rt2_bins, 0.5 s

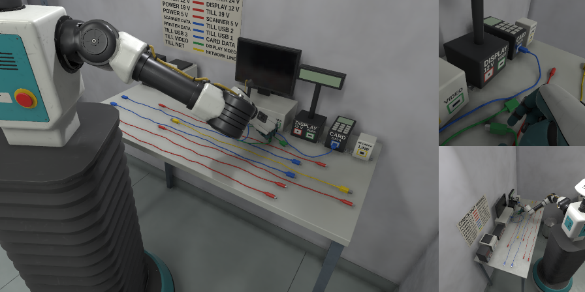R 319 -638 49, 43 -13 -89, -32 -95 -1, 15, tips 15 26 124, 15 67 125, 7 43 74, -10 40 66, -21 39 59. Base. Camera -674 -466 695, 81 1 -59, 3 -100 3

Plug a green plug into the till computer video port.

0 136 111 115 144 145 169 222 128 130 128 128 127 128 128 128 128 128 128 128 128 128 128 128 128 128
